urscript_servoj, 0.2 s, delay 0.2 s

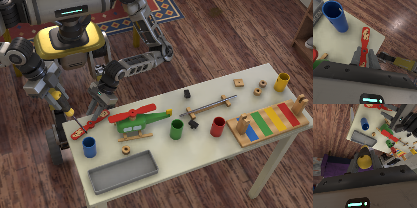R joints 95 47 -69 108 -83 85 -163, 457 -124 329, 27 37 -89, -72 69 6, 33. L joints 25 25 -51 122 -139 79 -4, 350 -12 64, 21 -53 -82, -93 -36 0, 23. Torso joints 403. Base. Camera 1232 -174 1308, -55 27 -79, 36 93 7
servoj([1.6562, 0.8247, -1.2043, 1.8824, -1.4529, 1.4914, -2.8382]) # right
rq_move(179) # right
servoj([0.4374, 0.4435, -0.8915, 2.1351, -2.4204, 1.3820, -0.0713]) # left
rq_move(202) # left
set_torso([0.403])
set_base([0.000, 0.000, 0.0000])

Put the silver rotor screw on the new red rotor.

servoj([1.6561, 0.8260, -1.2032, 1.8832, -1.4524, 1.4905, -2.8384]) # right
rq_move(202) # right
servoj([0.4245, 0.4359, -0.9058, 2.1161, -2.4437, 1.3579, -0.0771]) # left
